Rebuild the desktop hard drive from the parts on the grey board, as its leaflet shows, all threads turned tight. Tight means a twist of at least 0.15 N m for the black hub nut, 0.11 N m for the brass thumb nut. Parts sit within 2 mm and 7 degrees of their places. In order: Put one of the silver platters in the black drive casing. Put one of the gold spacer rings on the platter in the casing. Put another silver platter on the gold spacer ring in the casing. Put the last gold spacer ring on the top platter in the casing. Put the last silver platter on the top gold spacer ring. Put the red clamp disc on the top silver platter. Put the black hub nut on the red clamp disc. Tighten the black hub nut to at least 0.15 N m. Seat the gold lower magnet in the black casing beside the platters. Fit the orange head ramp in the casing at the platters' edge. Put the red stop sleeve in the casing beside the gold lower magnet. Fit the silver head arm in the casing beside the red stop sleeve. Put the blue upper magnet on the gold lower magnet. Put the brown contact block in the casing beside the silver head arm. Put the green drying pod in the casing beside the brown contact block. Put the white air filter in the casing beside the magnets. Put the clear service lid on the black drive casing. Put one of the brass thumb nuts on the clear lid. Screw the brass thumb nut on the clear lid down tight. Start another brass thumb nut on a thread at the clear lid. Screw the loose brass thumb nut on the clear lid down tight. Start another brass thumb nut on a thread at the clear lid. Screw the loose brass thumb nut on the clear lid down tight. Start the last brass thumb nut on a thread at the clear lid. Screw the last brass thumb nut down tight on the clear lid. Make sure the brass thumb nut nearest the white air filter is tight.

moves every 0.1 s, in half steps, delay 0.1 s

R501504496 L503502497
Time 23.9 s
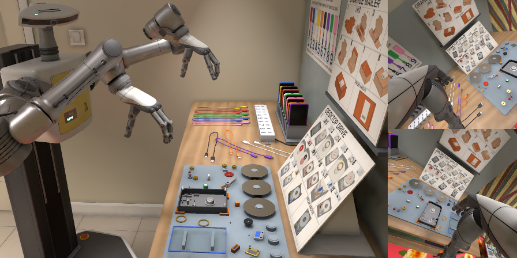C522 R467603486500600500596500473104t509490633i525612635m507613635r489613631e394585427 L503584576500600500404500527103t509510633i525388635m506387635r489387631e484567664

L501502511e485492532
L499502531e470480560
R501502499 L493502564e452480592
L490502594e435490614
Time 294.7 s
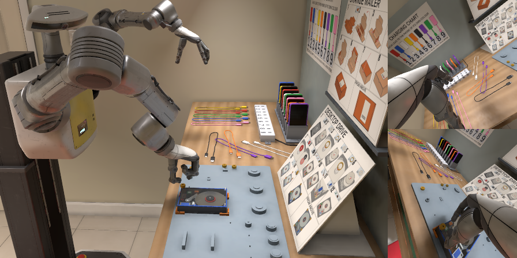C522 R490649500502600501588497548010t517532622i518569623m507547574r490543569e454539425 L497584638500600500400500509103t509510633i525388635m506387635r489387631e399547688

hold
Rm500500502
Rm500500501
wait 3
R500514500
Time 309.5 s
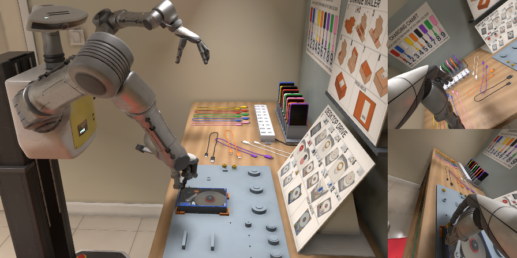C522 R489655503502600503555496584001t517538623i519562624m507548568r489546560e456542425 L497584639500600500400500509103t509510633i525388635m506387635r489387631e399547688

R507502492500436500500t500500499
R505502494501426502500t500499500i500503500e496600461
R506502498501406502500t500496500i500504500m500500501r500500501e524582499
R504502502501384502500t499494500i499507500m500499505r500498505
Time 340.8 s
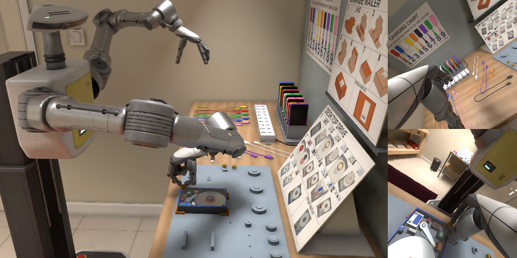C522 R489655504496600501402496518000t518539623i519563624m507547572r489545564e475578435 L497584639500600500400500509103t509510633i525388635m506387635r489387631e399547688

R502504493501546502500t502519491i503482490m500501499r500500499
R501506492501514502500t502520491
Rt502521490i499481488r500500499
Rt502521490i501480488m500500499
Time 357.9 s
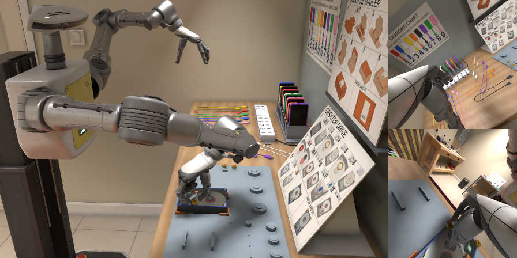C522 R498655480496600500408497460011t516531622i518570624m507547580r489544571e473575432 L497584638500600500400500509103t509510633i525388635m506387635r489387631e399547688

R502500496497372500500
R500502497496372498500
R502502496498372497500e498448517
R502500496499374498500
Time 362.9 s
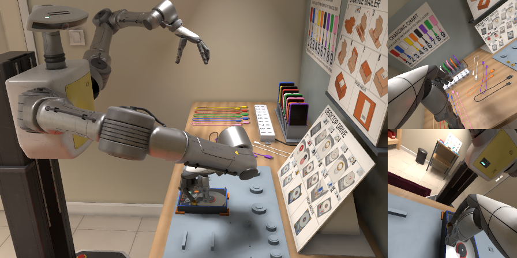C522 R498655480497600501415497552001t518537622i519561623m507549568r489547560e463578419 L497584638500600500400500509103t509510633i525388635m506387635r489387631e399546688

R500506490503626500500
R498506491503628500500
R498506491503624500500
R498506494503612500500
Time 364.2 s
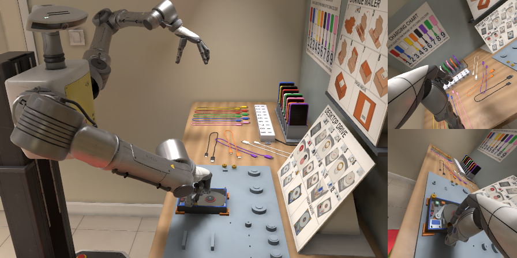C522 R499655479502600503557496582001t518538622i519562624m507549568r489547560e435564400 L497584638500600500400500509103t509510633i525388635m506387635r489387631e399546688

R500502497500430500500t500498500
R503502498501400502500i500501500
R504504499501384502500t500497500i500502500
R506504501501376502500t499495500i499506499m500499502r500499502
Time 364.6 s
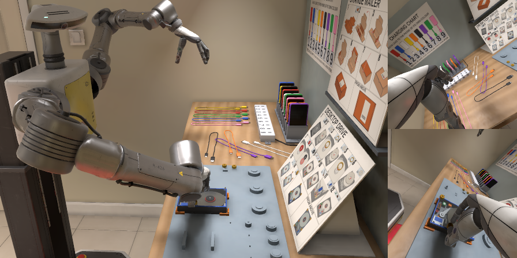C522 R498654479501600503529496596003t517537622i519564624m507549568r489547560e438572400 L496584639500600500400500509103t509510633i525388635m506387635r489387631e399546688

R504502502500374500500t499495500i499507500m500499506r500498505
R501502502498374501500i499505500m500498508r500499506e599506578
R500502500498374501500m500499508r500499506
R502502499497374502500m499500506r500499505
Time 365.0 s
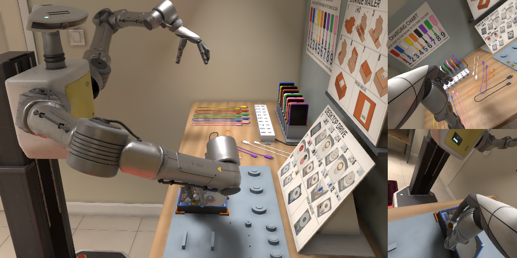C522 R498655479499600505445496584010t517532622i518570624m507548572r489545563e456579411 L497584638500600500400500509103t509510633i525388635m506387635r489387631e399546688

R502502499496372501500r500498504
R502502499496372501500r500499503e566472588
R502502499497372500500m500500501
R502502499497374500500
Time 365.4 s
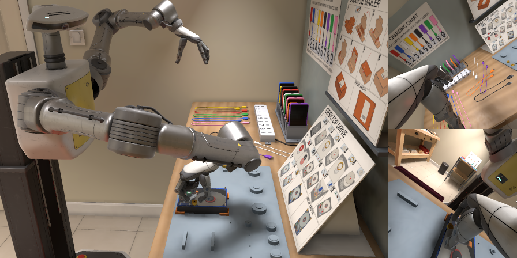C522 R498655479496600502400496499012t516531622i518571624m506547579r489544570e470578427 L497584638500600500400500509103t509510633i525388635m506387635r489387631e399547688

R500502497496374498500e531444564
R501502494496374498500e522428559
R502500496496374498500
R502500496497374500500
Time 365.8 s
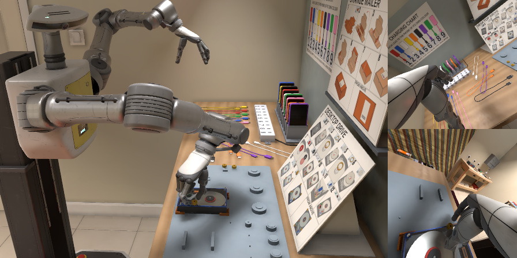C522 R497655479497600498438497421012t516531622i518571624m507547579r489544571e476568438 L497584638500600500400500509103t509510633i525388635m506387635r489387631e399546688

R502502493499372498500
R502502493500372497500e477446490
R502500496500374497500e467456470
R502500496499374498500
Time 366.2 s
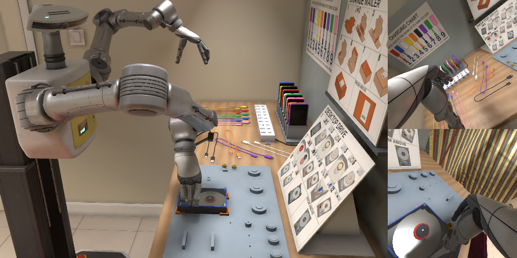C522 R497655479500600497523497403012t516531622i518571624m507547579r489544571e473558437 L497584638500600500400500509103t509510633i525388635m506387635r489387631e399546688

R505500496502374499500
R505502496502374499500
R505500496502372499500e408466421
R502502496502374499500
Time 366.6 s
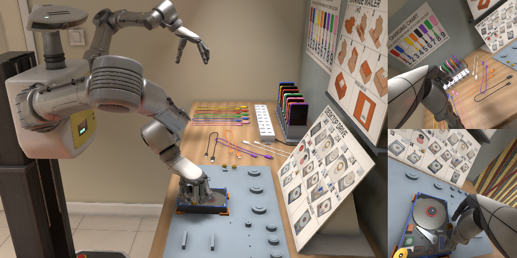C522 R498655479502600498585497447012t516531622i518571624m507547579r489544571e460552423 L497584638500600500400500509103t509510633i525388635m506387635r489387631e399546688

R503502498504376499500e425458456
R503504498504392499500
R505500496504434499500
R503500498504476499500
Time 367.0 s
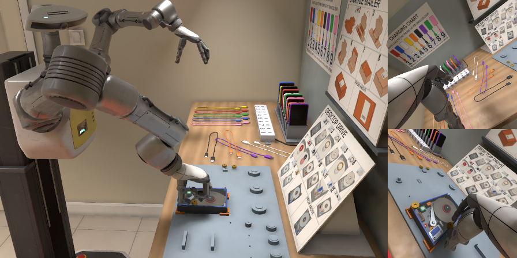C522 R498655479503600500592497539012t516531622i518571624m507547579r489544571e446544414 L496583638500600500400500509103t509510633i525388635m506387635r489387631e399546688

hold
hold
hold
R503504498t500501500i500499500
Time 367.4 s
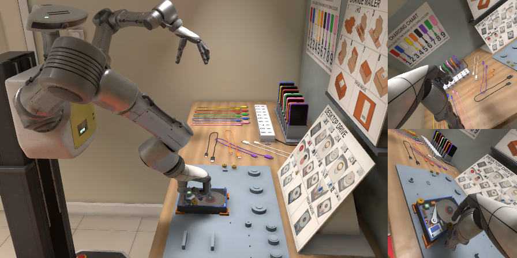C522 R498655479503600502588496548012t516531622i518571624m507547579r489544571e445542415 L497584638500600500400500509103t509510633i525388635m506387635r489387631e399546688

R504506499500506500500t501505500i501495500
R503506500500544500500
R500504497500588500500t501505500i501494500
R499502496500614500500t501505500i500495500
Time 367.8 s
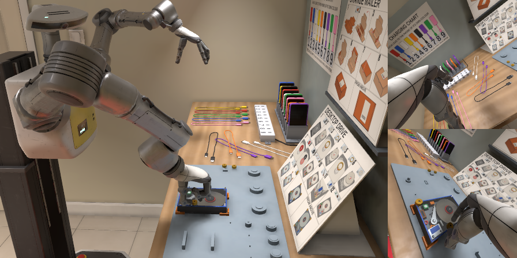C522 R498655479503600501592497538006t517534622i518568624m507547580r489544571e445546413 L497584639500600500400500509103t509510633i525388635m506387635r489387631e399546688

R502502499500624500500t501505500i500495500e595538564
R501504502497626500500t501505500i500494500
R502504503497626500500t500503499i500498499e607530602
R501504502496626501500t501507497i501495497m500500499r500500499e595524606
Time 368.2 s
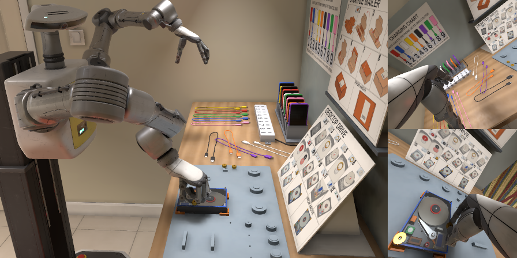C522 R498655478503600500590497456002t517537623i519563625m507547580r489544571e458556419 L496584638500600500400500509103t509510633i525388635m506387635r489387631e399546688

R503506500497628502500t501507497m500500497r500500497
R504504502497628502500t501506498i501496498
R504506502498626501500t501507498m500500497r500500497e545540556
R504506499498626501500t501507498m500500497r500501497e533524548
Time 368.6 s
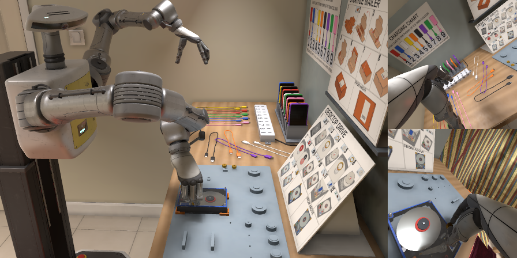C522 R497655479501600497522497402001t517537623i519562623m507547577r489544568e472563434 L497584639500600500400500509103t509510633i525388635m506387635r489387631e399547688

R504506499498626501500i501496498m500500497e522510536
R506506498498628501500t501508497i501495498m500500497r500501497
R506506498500626500500e500530490
R505506496500626500500t501510497i501492497m500501497r500501497
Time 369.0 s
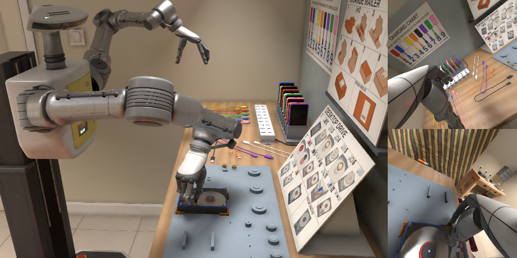C522 R497655480498600497447496415001t518538623i519563623m507547574r489545566e476568439 L497584639500600500400500509103t509510633i525388635m506387635r489387631e399547688

R505506496500628500500t501510496
R504506495501628502500t501511496i501491496m500501497r500501498
R505508494503628500500
R504508495502628499500
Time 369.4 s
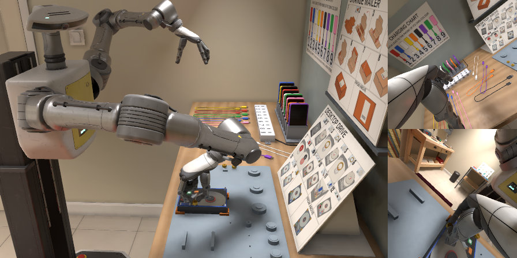C522 R498655480496600499401496488001t518538623i519562624m507548571r489546562e471575429 L497584638500600500400500509103t509510633i525388635m506387635r489387631e399547688

R502506493500628500500t501512496m500501498r500500498
R502506493501628502500
R502506493503628500500
R501508494502628499500
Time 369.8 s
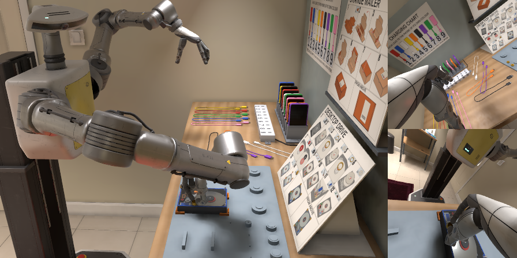C522 R499655480497600502437497577001t518538623i519562624m507549568r489546560e457577413 L497584638500600500400500509103t509510633i525388635m506387635r489387631e399547688

R500508493502628499500
R500506493503618500500e428454464
R499508496503606500500
R500508497503588500500
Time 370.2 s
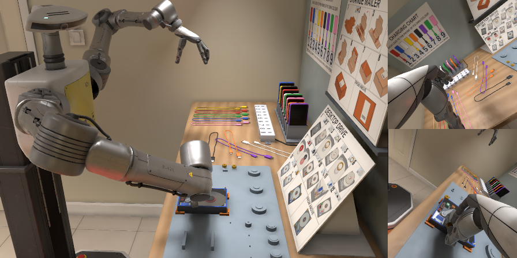C522 R499655479501600503519497598001t518538623i519563624m507549568r489546560e439572401 L496584638500600500400500509103t509510633i525388635m506387635r489387631e399547688

R500506497503552500500
hold
hold
hold
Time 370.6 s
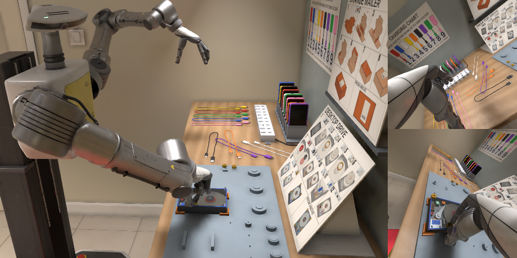C522 R499655479502600503556496582001t518538623i519563624m507549568r489546560e436563401 L497584638500600500400500509103t509510633i525388635m506387635r489387631e399547688

Rt501507497i501494498
R502504499500494500500t500502499i500499499
R502504499500462500500t500499500i500501500
R502504499500424500500
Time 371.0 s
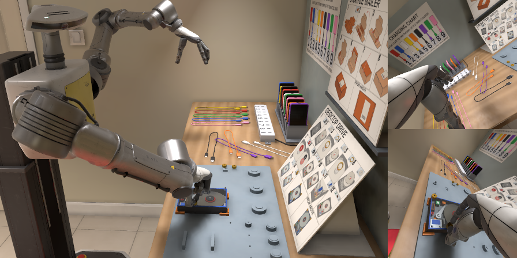C522 R499655479502600503555496583001t518538623i519563624m507549568r489546560e436563401 L497584638500600500400500509103t509510633i525388635m506387635r489387631e399546688

R503502498500398500500t500498500i500502500
R504502499503384500500t500497500i500502500m500500501r500499501
R506502501501376502500t499495500i499505500m500499505r500498505e592526556
R504504502501374502500t499494500i499506500m500499506r500499506
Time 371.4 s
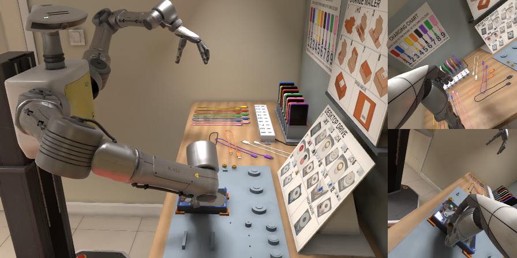C522 R498655479500600504483496598005t517536623i519565624m507549568r489546560e443575402 L497584638500600500400500509103t509510633i525388635m506387635r489387631e399546688

R502502503498372501500m500500506r500499506
R501502502498372501500t500498500m500500506r500499506
R503500500497372500500m500499506r500499505e589490596
R502502499497374500500
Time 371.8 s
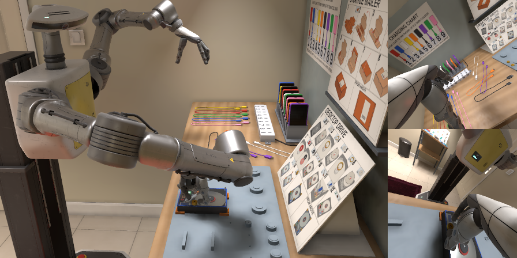C522 R498655480497600504418496558012t516531623i518570624m507548575r489544567e461579416 L497584638500600500400500509103t509510633i525388635m506387635r489387631e399546688

R502502499496374501500m500500502
R500502500496372501500m500500501e552470579
R502502499497372500500r500500501
R500502497497372500500
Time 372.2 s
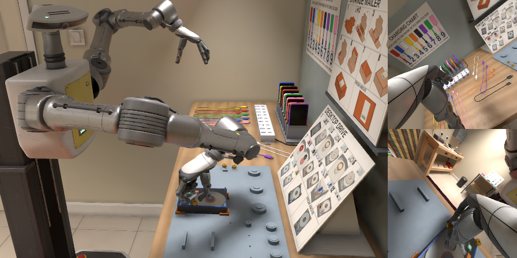C522 R498655480496600501404497473012t516531623i518571624m507547579r489544571e473575431 L497584638500600500400500509103t509510633i525388635m506387635r489387631e399546688

R502502496497372500500e518450547
R502502496497372500500
R502502496499372498500
R502500496499374498500
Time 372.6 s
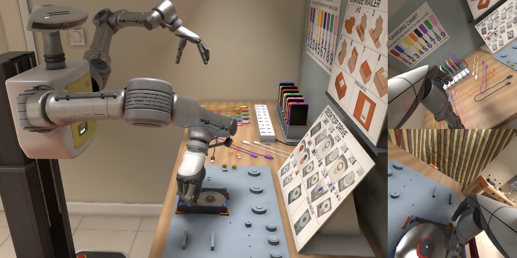C522 R497655479498600497472497404011t516531623i518571624m507547580r489544572e476567438 L497584639500600500400500509103t509510633i525388635m506387635r489387631e399547688

R501500494499374498500e479448488
R504500495499374498500
R502502496500372497500
R502502496502372499500e436458441
